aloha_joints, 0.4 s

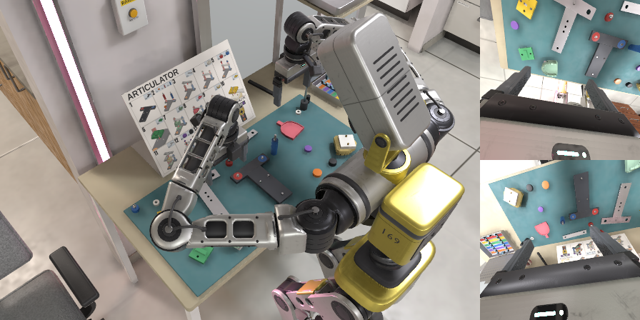R joints 103 25 -70 98 -74 112 -102, 391 -76 315, 0 0 -100, 0 100 0, 110. L joints 86 53 -61 121 102 -113 70, 352 209 246, 0 0 -100, 0 -100 0, 108. Torso joints 387. Base. Camera -203 657 1138, 48 -43 -77, -67 -74 -1
[1.496, 0.922, -1.059, 2.112, 1.776, -1.980, 1.223, 0.98, 1.794, 0.438, -1.230, 1.715, -1.290, 1.963, -1.775, 1.00, 0.387, 0.000, 0.000, 0.000]

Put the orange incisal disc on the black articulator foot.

[1.615, 0.798, -1.366, 1.866, 1.674, -1.785, 1.119, 0.31, 1.778, 0.582, -1.448, 2.005, -1.311, 1.710, -1.690, 0.69, 0.388, 0.000, 0.000, 0.000]
